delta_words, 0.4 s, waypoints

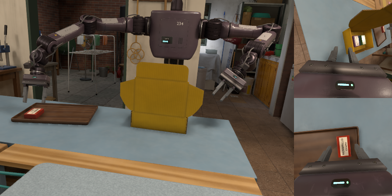R -512 321 1026, 1 91 -41, -100 0 -2, 75. L 335 241 987, -64 72 -27, -75 -50 42, 33. Base. Camera 1200, 1 26 96, 100 -6 0

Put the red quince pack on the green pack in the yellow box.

R down 55 tipaway 0 L right 0 tipaway 0 B500500500
